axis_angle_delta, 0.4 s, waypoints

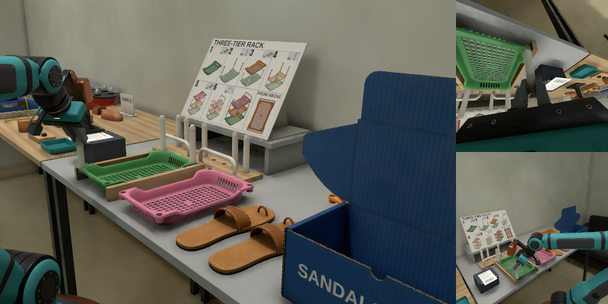R 242 211 902, 39 46 -79, -76 65 0, 16. Base. Camera 91 -925 1195, 44 85 -29, 89 -46 1

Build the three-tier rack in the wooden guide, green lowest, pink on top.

position: -0.1 0.0 0.3; rotation: -0.26 -0.96 0.06 0.1; gripper: 3.8
base: 0.0 0.0 0.0
